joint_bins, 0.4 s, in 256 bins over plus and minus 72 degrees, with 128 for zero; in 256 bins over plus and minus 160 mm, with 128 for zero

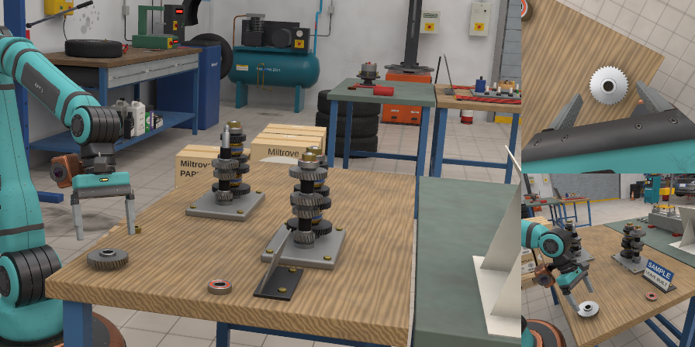R joints 34 -25 132 -6 53 -161, 382 -244 67, 22 -26 -94, -77 -64 0, 97. Base. Camera 983 -1557 536, -20 95 -23, 97 22 5

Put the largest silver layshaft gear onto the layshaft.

129 132 131 128 121 128 222 128 128 128
